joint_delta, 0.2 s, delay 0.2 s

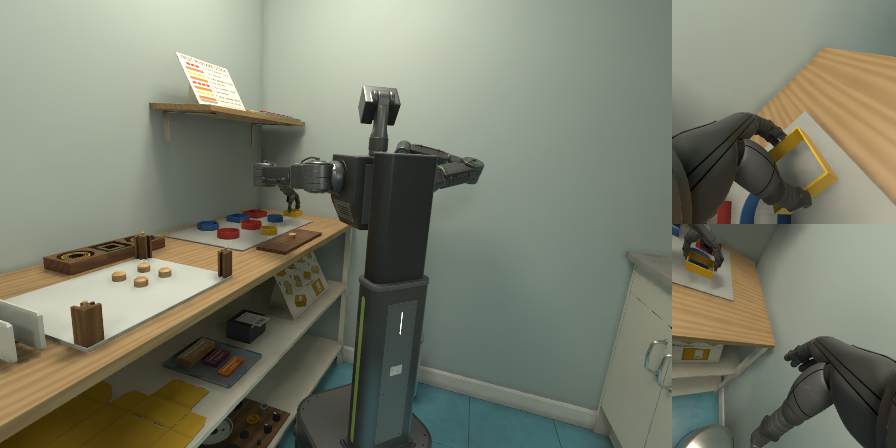R joints 142 84 -120 137 80 -79 54, 406 -289 225, 0 0 -100, 100 0 0, 81, tips 13 -10 103, 18 89 104, 3 90 105, -11 90 102, -24 88 86. L joints 85 22 -91 59 97 -49 -16, 673 63 79, 1 -1 -100, -66 75 -1, 65, tips 13 -2 105, 20 -80 106, 5 -80 105, -8 -33 50, -18 -33 45. Torso joints 723. Base. Camera -983 678 406, 87 -45 -22, -45 -89 6

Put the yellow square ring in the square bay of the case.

R501500501499502499499500 L549736438766397531724486t501485500i499507501m500508500r500499498l500499499 T499 B500500500
